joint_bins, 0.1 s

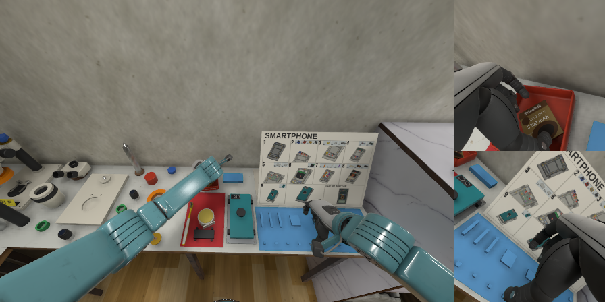R joints 0 47 -25 143 13 -84 50, 343 -234 143, 0 0 -100, 100 0 0, 47, tips 15 4 123, 15 89 124, 6 43 74. L joints 43 1 -46 58 -11 -73 103, 602 103 38, 24 -19 -95, -60 -80 1, 41, tips 16 -9 119, 16 -85 119, 7 -44 67. Torso joints 369. Base. Camera 130 2 646, 72 2 -70, 3 -100 0

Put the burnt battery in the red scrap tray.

128 128 128 128 128 128 128 124 128 128 128 128 128 128 128 128 128 126 131 129 145 129 115 124 109 128 128 128 128 128 128 128 128 129 128 128 128 128
